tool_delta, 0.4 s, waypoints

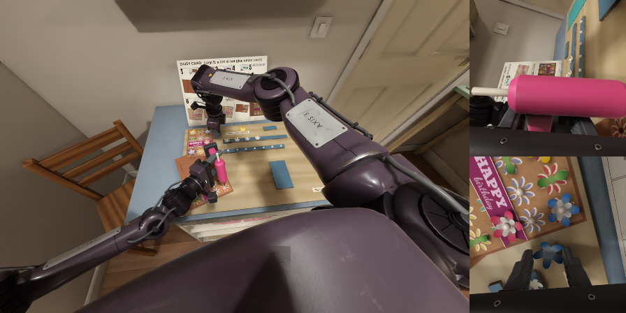R -85 563 530, 0 100 0, 15 0 99, 38. L -52 480 323, 56 11 82, 8 98 -19, 48. Base. Head -23 55. Camera 600, 0 82 57, 100 0 0

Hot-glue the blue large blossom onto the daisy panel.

R500499500500500500496 L454471457500500500499 B500500500
